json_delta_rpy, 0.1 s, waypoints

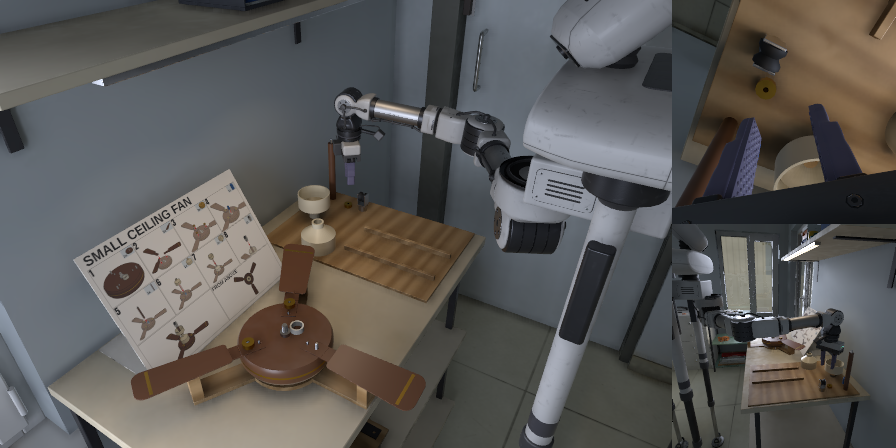R 794 -276 926, 0 0 -100, -64 77 0, 39. Base. Camera 102 836 1624, 46 -69 -55, -84 -54 -2

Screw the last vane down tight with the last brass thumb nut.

{"arm": {"position": {"x": 11.2, "y": -13.2, "z": -19.3}, "rotation": {"roll": -0.4, "pitch": -0.3, "yaw": -3.5}}, "base": {"forward": -0.3, "left": -0.3, "turn_left": 0.0}}
